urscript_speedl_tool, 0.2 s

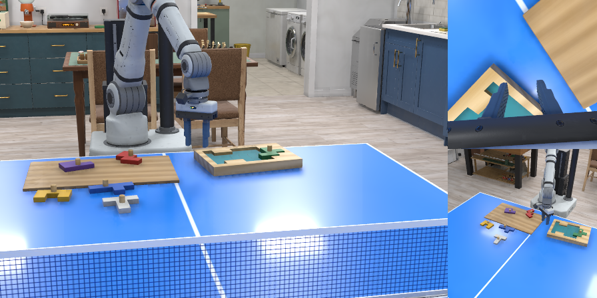R -76 470 1841, 0 100 1, -94 0 35, 42. Camera 581, 0 26 97, 100 0 0

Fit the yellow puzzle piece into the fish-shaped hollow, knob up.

speedl(in_tool([0.235, 0.184, -0.002, 0.00, 0.01, 0.76]), a=5)
rq_move(157)
